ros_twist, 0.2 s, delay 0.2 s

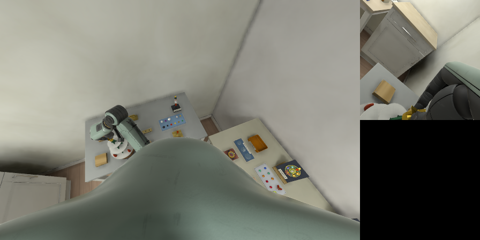R 352 411 1064, 16 14 -98, -28 96 9, 0, tips 19 48 148, 22 68 150, 8 54 76, -14 51 67. Base. Camera 96 -1 1718, 49 0 -87, -1 -100 0

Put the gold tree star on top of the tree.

twist: {linear: {x: -0.001, y: -0.001, z: -0.003}, angular: {x: 0.00, y: 0.00, z: 0.00}}
gripper: {position: 0.000}
thumb: {thumb_x: 0.005, thumb_y: 0.000, thumb_z: 0.001}
index: {index_x: 0.000, index_y: 0.000, index_z: 0.000}
middle: {middle_x: 0.000, middle_y: 0.000, middle_z: 0.000}
ring: {ring_x: 0.000, ring_y: 0.005, ring_z: 0.000}
cmd_vel: {linear: {x: 0.000, y: 0.000}, angular: {z: 0.00}}
